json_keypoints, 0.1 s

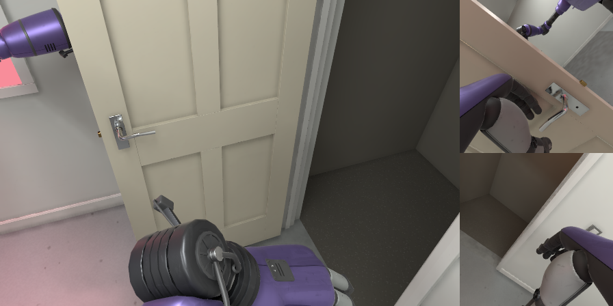R 758 -172 1154, 0 0 -100, 100 0 0, 168, tips 26 -19 216, 37 182 218, 7 183 219, -22 184 213, -49 181 180. L 599 755 1056, 36 -35 -86, -16 89 -43, 65, tips 26 -36 218, 37 -128 219, 7 -128 219, -22 -129 213, -48 -132 191. Camera 597 -408 1808, 22 69 -68, 95 -31 -1
{"right": {"points": [757.9, -171.9, 1273.7, 663.5, -172.0, 1154.0, 851.5, -172.2, 1153.5], "thumb": [26.2, -18.5, 216.2], "index": [36.8, 182.4, 218.3], "middle": [7.0, 183.1, 219.3], "ring": [-21.9, 183.8, 212.8], "little": [-49.1, 180.8, 180.0]}, "left": {"points": [555.6, 797.8, 1159.3, 592.1, 793.2, 1037.4, 605.5, 717.6, 1074.0], "thumb": [26.1, -36.4, 217.7], "index": [36.9, -127.7, 219.3], "middle": [6.6, -127.7, 219.1], "ring": [-21.5, -128.6, 212.8], "little": [-48.0, -132.3, 191.4]}}

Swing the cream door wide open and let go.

{"right": {"points": [757.6, -172.2, 1273.5, 663.6, -172.2, 1153.5, 851.6, -172.4, 1153.6], "thumb": [26.1, -18.5, 216.2]}, "left": {"points": [539.3, 807.1, 1182.3, 586.1, 814.7, 1063.2, 603.9, 734.1, 1099.1], "thumb": [26.2, -34.0, 217.6], "index": [36.9, -130.5, 219.2], "middle": [6.6, -130.2, 219.1], "ring": [-21.5, -130.4, 212.7], "little": [-48.0, -134.9, 191.3]}}
